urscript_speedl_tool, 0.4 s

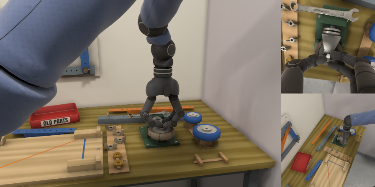R 67 364 773, -1 100 -1, 97 1 24, 4, tips 0 -15 159, 15 14 161, -15 9 160. Base. Camera 434, -1 30 95, 100 2 0

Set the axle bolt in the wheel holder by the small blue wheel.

speedl(in_tool([0.000, 0.000, -0.015, 0.00, 0.00, 0.00]), a=5)
rq_move(255)
set_thumb([0.000, 0.018, -0.009])
set_index([0.000, -0.015, -0.005])
set_middle([0.000, -0.001, -0.006])
set_base([0.000, 0.000, 0.000])
